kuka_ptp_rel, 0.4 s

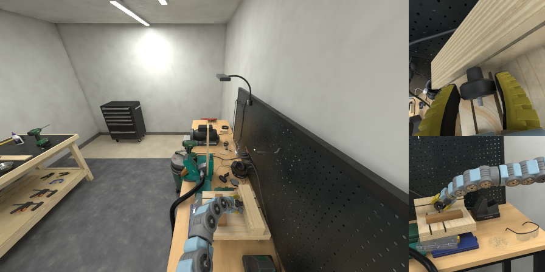R joints -86 13 34 7 4 -18 -74, 817 263 1062, 78 -16 -60, -58 -53 -62, 58. Torso joints 434. Base. Camera 288 61 1812, 66 59 -47, 67 -75 0

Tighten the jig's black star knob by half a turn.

PTP_REL {A1 11.96, A2 4.86, A3 -7.22, A4 -0.17, A5 -14.23, A6 -3.36, A7 -12.15}
GRIP(56.9)
